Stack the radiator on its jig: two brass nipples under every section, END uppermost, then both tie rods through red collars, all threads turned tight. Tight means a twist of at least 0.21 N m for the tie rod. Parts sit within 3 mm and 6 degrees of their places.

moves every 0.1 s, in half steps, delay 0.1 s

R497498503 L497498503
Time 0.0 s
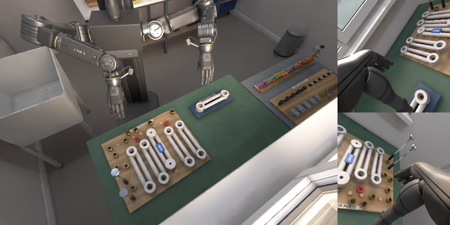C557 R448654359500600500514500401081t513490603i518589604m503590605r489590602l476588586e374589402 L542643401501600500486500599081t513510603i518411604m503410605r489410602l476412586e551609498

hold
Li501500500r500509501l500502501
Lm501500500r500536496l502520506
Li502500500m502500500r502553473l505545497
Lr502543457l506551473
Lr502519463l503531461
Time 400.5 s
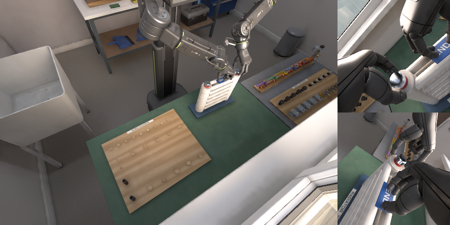C557 R574654408500600500594500535020t513518605i520553605m505549605r492534556l482533550e487578400 L596651421500600500457500590038t513486604i520435606m505435605r492466556l482467550e633581496

Ri500494500m500496501
Ri500494499m500496500
Ri499493500m500495500 Lt500495500i500506500m500505500
Ri499493500 L500498494
Ri499493499 L498498493500502500500t500495500i500506500m500505500
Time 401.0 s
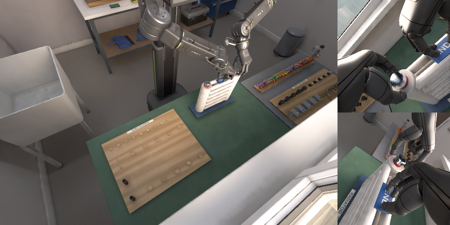C557 R575654408500600500594499534018t513516605i521549606m505544605r492534556l482533550e487578400 L596651421500600500457500590036t513485604i520437606m505436605r492466556l482467550e633581496

Rt500512498i499495498m500497498r500500499l500500499 Lt500496500i500500499m500505500
Rt501519496i498492496m500494497r500500497l500500498 Lt500496500m500505500
Rt501523494i497488495m499492496 Lt500496500m500505500
Rr500500497l501500498 Lt500495499i500504500m500502499
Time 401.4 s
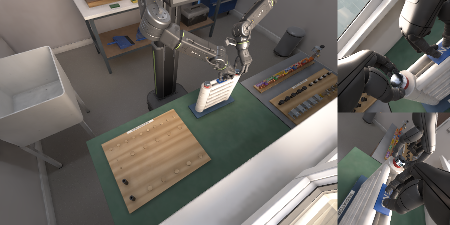C557 R575654409502600501594498535003t513527604i520546606m505539604r492534555l482533549e487579400 L596651421500600500458500591027t513480604i520439605m505443605r492466556l482467550e633581496

Rr500500498l501500498 L497500497501502499500t501486496i499509499m500506497r500500498l500500498
Rr500500498 L496500496501522499500t502479493i499512497m499510495l501500498e506486506
Rt501509496i499492497r500500498l500500498 L496500496500556500500t502477492i498512497m499512495r500500497l501500498
Rr500500498l500500498 L497500497500588500500t503476491i498513496l501500498e519454521
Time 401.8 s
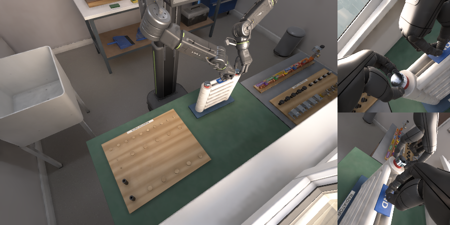C557 R575655409501600501594498535000t513535602i519542604m504536603r492534552l483533547e487579400 L596651421500600500461500592022t513478604i520441605m505444605r492466554l482467549e633580496

Rr500500498 L497500497499606501500t502475490i499514496r500500498
Rt500501500i499497499m501501500r500500498l500500498 L496498496499590501500t499472488i499516495m500511495r500500498l500500498
Rt500496502i500500501m501504502r499500498 L493496496497556500500t496470486i499520494m501512495r500500498l500500498
Rt499496502r499501499l500501499 Lt493469485i499522493m501511495r500500498
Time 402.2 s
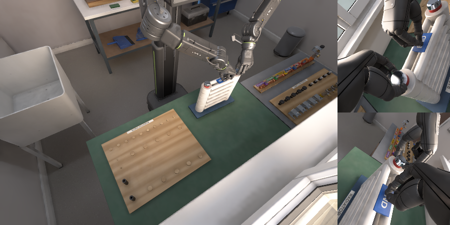C557 R576655409501600501594499535000t513534602i519540604m504536603r492534549l482533545e487579400 L597652421500600501512499599019t521476603i519439605m504448604r492467552l483467547e635572499

Rt500501500i500499500m501501501r500501501l500501501 Lr500500498l500499498
R496500499500500500500t500508497i499495498m500497498r500501501 L494500497500500500500t490469485r500500498
Rt501513495i498493496m500494496r500501500l500501500
Rr500501499l500501499
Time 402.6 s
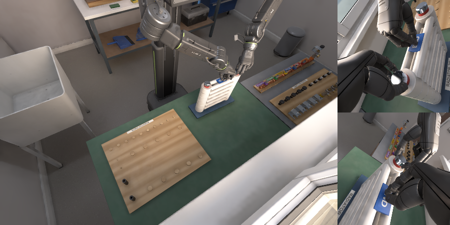C557 R575655408501600501594499535000t514533603i520540605m505538604r492535549l482534545e487579400 L597652420501600500522500598019t522476603i520440605m504449604r492467549l482466544e636570498

Ri497494497r500501498 Lt489468484i498520493m501509495r500499499l500499499
Rm499497498l500501499
Lt488468484i497519494
Rt500509496i499493497r500501499l500500499
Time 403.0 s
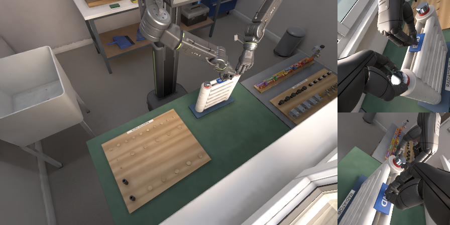C557 R575655408501600501594499535000t514535602i519541605m506537603r492536548l482535544e487579400 L597652420501600500521500598019t521476604i521441605m504449604r492466548l482465543e636570499

Rt499499500i501498499m499502501r500501498l500501498 L497498500500500500500t487468484r500499499
Rt499496501i501500500m499503502r499500500l501500500 Lt502470486i497524492m500513495
Rr500499502l501499502 Lt512486494i498520493m499513494
Rt499498500r500499503 Lt512489496i498519494r499499499
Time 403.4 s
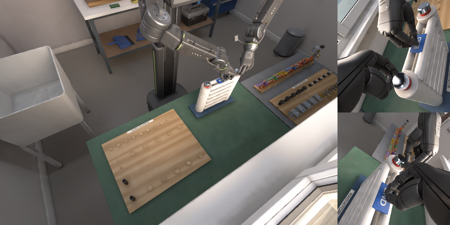C557 R575655408501600501594499535000t513533603i520541605m505539604r492536546l482536542e487578400 L597652419500600500522500598000t503454594i519446604m505451603r492465547l482465543e636570499

Ri499499500r500499503l500499502 Lt512488494i497519493m501516492
Lt512487494
Ri500499500l500499501 Li497521492m504517491
Rt500501501 L497502511m504516492
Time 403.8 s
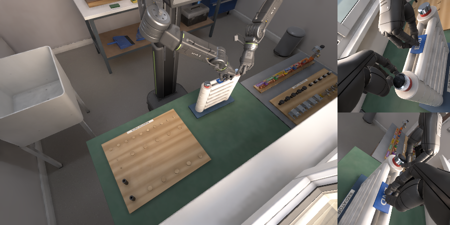C557 R575655408501600501594499535000t513531603i519540605m505540605r492535550l482534545e487578400 L597651419501600499522501598000t509449593i519446605m500452604r491464547l482465543e636570499

Rt500498501i501504501m501505501r500500501l501500501 Lt501503502i497516494m501505497r500500501
Rt500487502i503517503m501518503r500500502l501499502 Lt497524510i496499499m500486503l500500502
Rt499476501i501528501m501526501l501498503 Lt498539512i497483501m501473506r500501505l501502505
Rt500475501i502529500m500527500r500500502 Lt499544512i499480500m500471505r500502507l500501504
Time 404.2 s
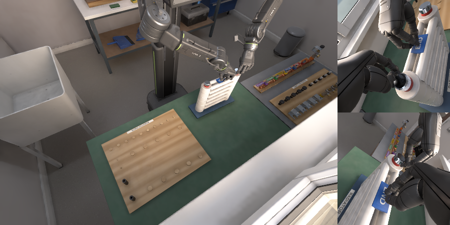C557 R575655408501600501594499535002t513529604i520543606m505545605r492535551l482533546e487578400 L597651419501600499522501598000t514447593i522447605m504459600r491464548l482465544e636570499

R499504504i501528497m500521499l500500502 Lt499554509i499481499m501476501
Ri498520495m500510499r500500502 Lt500556505i499491499m501488500r500501504l500500501
R504482499i498506499 L504512507t500556500i499498500m501495500l500500501
R503454500i499499501l500501501 L504504507t497549496l500500501
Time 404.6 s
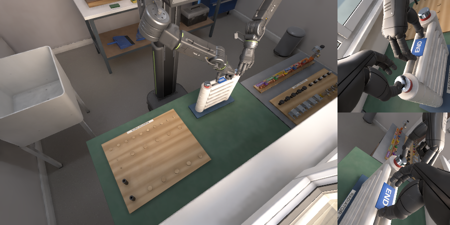C557 R575655408501600501594499535056t513505605i521575604m506574605r492535553l482532549e487579400 L596648419500600498522502598034t514473601i520426605m505427605r491467554l481466548e636569499

R484426499500504500500r500499501 L503470506t500512498i500501500l501500501
R455410498500510500500t500501500 L500438514t499485503
R415420493500520500500e412432487 L501432534t500480505
R382442489500528500500e390436494 L502440555500502500500t500486502l500500501
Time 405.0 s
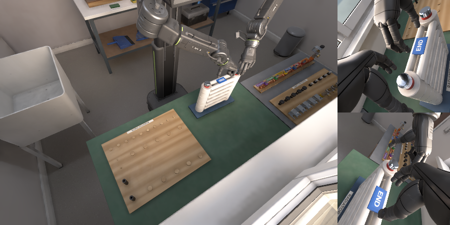C557 R573645407501600501595499533057t513505605i520574605m506574605r492534555l482533550e482572399 L598646420500600500521500598071t513510602i520427605m505426605r491467556l482467549e637567501

R365462487500532500500e369450504 L508456572
R358472486500534500500e359464520 L514466580500504500500t500497500
R358474486501536501500 L517468583l500501501
R358476486501536501500 L516472582500504500500
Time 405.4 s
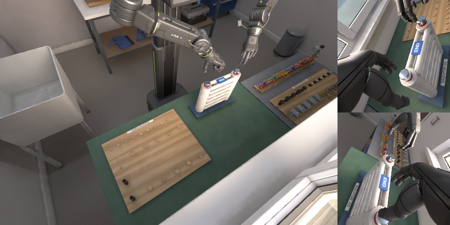C557 R552637405502600500599498516056t513505605i520574605m506574605r492534555l482533550e461562399 L599637431501600499522501597057t513496605i520427605m505426605r491467556l482467550e640561512

R372478488501532501500 L511476569
R392482491501526501500 L508482552
R429488493501518501500 L505488532503502500500
hold
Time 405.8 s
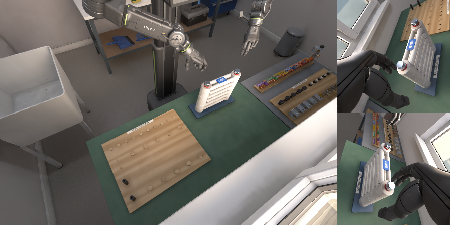C557 R531633403502600500600498497056t513505605i520574605m506574605r492534555l482533550e438561407 L602633443501600499524501597056t513495605i520427605m505426605r491467556l482467551e642559526

R487500499
hold
hold
hold
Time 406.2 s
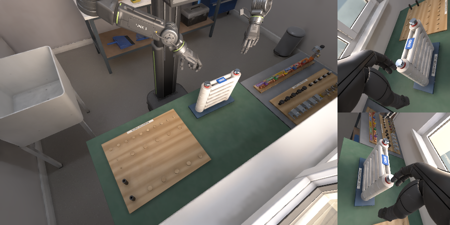C557 R526632402501600500600499492056t513505605i520574605m506574605r492534555l482533550e433561410 L602632444501600500525500597056t513495605i520427605m505426605r491467556l482467551e642559527

hold
hold
L497500503
R499500501
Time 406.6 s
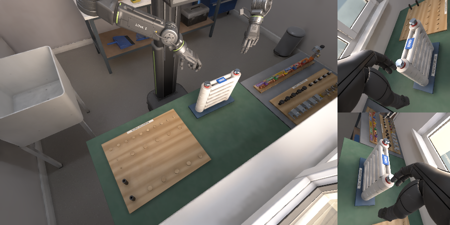C557 R526632402501600500600499492056t513505605i520574605m506574605r492534555l482533550e433561410 L602632445501600500525500597056t513495605i520427605m505426605r491467556l482468551e642559527

hold
hold
hold
hold
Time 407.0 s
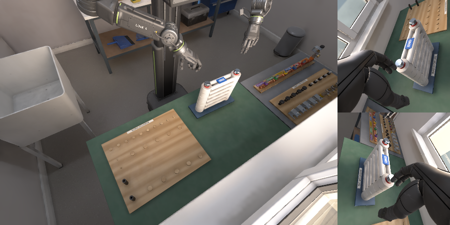C557 R526632402501600500600499493056t513505605i520574605m506574605r492534555l482533550e433561410 L602632445501600500525500597056t513495605i520427605m505426605r491467556l482468551e642559527

hold
hold
hold
hold
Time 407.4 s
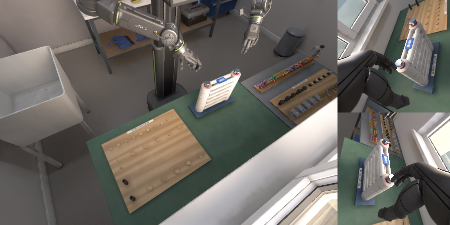C557 R526632402501600500600499492056t513505605i520574605m506574605r492534555l482533550e433561410 L602632445501600500525500597056t513495605i520427605m505426605r491467556l482468551e642559527

hold
hold
hold
hold
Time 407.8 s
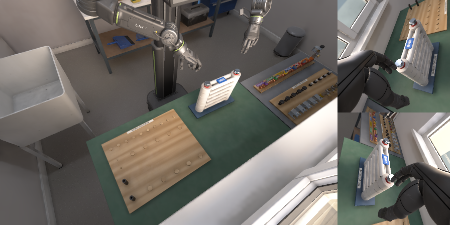C557 R526632402501600500600499492056t513505605i520574605m506574605r492534555l482533550e433561410 L602632445501600500525500597056t513495605i520427605m505426605r491467556l482468551e642559527

done
